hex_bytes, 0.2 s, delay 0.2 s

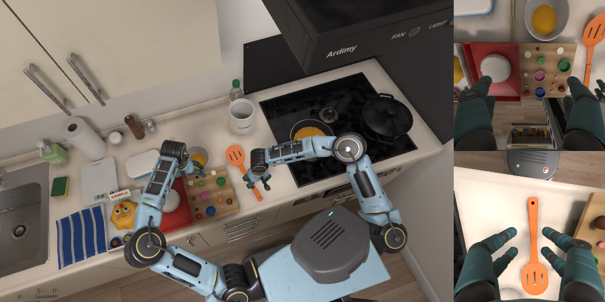R 72 1117 412, 0 100 0, -90 0 -43, 38, tips 19 -27 131, 19 27 131, -19 27 131, -19 -27 131. L -211 983 387, 0 100 0, 95 0 30, 112, tips 19 66 131, 19 -66 131, -19 -66 131, -19 66 131. Base. Camera 2061, -5 89 45, 100 5 0

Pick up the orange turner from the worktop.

7C68258C48028027E3A85800800800800800800800800800800800800800800800800800800000800800800800800800800800800800800800800800800
